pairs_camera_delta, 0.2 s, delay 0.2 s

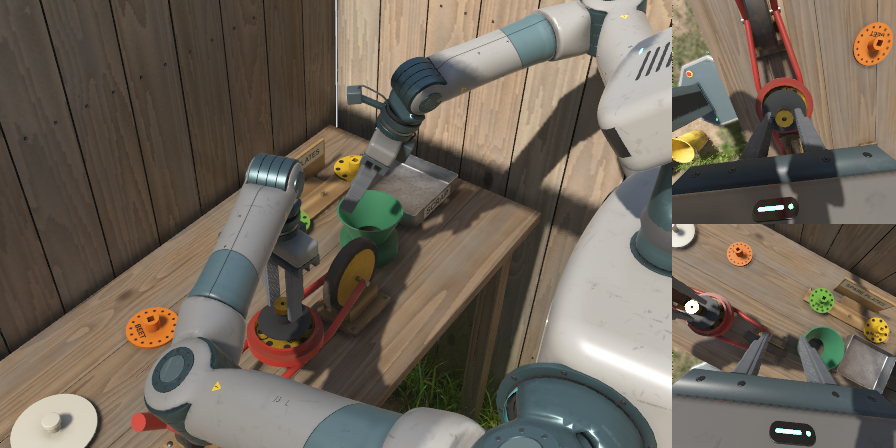R 32 -54 1359, -38 62 69, 30 -62 73, 56. L -86 134 1260, 1 76 65, -73 -44 53, 41. Base. Camera 1087, 0 -76 -65

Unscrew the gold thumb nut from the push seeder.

R: position x=+0 y=+0 z=+0 | L: position x=-1 y=+0 z=+0 rotation rx=+0.1 ry=+40.9 rz=+35.0 | base forward=+0 left=+0 turn_left=+0.0
